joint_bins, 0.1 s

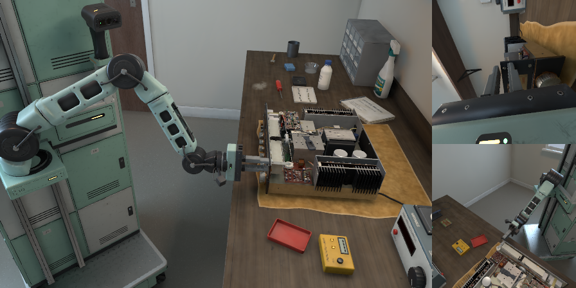R joints -70 58 -25 97 11 -59 -82, 698 459 924, 70 72 0, 9 -9 -99, 16. Torso joints 594. Camera 1265 -207 1603, -63 52 -57, 63 78 2

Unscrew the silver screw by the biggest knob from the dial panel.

139 125 143 128 126 127 158 38 128
